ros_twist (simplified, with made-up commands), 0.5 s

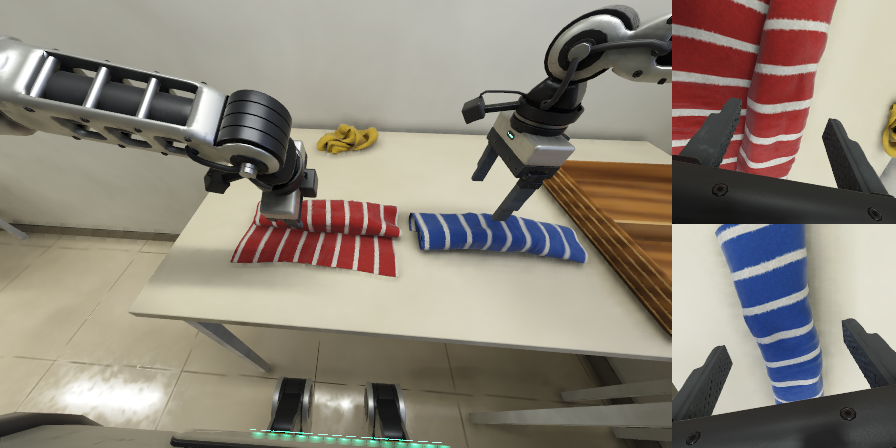R 436 -254 121, 0 0 -100, 100 -2 0, 95. L 422 89 93, 47 -2 -88, 88 -3 47, 70. Base. Head 3 49. Camera 118 4 384, 66 3 -75, 5 -100 0

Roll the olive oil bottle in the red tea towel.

right_twist: {linear: {x: 0.000, y: 0.000, z: 0.000}, angular: {x: 0.00, y: 0.00, z: 0.00}}
right_gripper: {position: 0.095}
left_twist: {linear: {x: 0.056, y: 0.120, z: 0.033}, angular: {x: 0.01, y: 0.41, z: 0.00}}
left_gripper: {position: 0.073}
cmd_vel: {linear: {x: 0.000, y: 0.000}, angular: {z: 0.000}}
head: {pan: 0.00, tilt: 0.00}
